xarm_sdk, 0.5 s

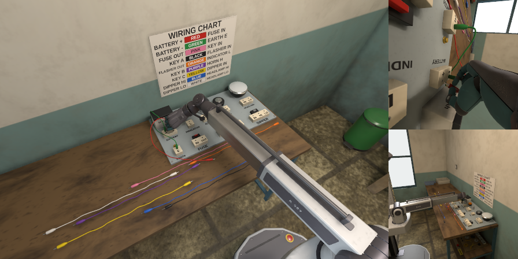R 872 329 62, 65 42 -64, -57 82 -4, 0, tips 18 37 105, 20 56 103, 7 32 70, -8 29 63, -17 31 56. Base. Camera 158 450 841, 61 -23 -76, -39 -92 -3
arm.set_servo_cartesian([871.5, 329.3, 62.1, -176.3, 50.5, -142.3])
arm.set_gripper_position(0)
arm.move_thumb(18.4, 37.2, 104.6)
arm.move_index(19.9, 56.2, 103.4)
arm.move_middle(7.1, 32.4, 69.6)
arm.move_ring(-7.6, 28.8, 63.1)
arm.move_little(-17.2, 30.8, 56.2)
base.move(0.0, 0.0, 0.0)

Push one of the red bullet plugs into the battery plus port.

arm.set_servo_cartesian([871.5, 330.6, 57.0, -174.7, 51.8, -141.1])
arm.move_thumb(20.1, 45.1, 100.4)
arm.move_index(20.5, 51.6, 100.9)
arm.move_middle(7.1, 32.4, 70.3)
arm.move_ring(-8.6, 29.3, 63.0)
arm.move_little(-16.3, 30.9, 56.1)
base.move(0.1, -0.2, 0.0)
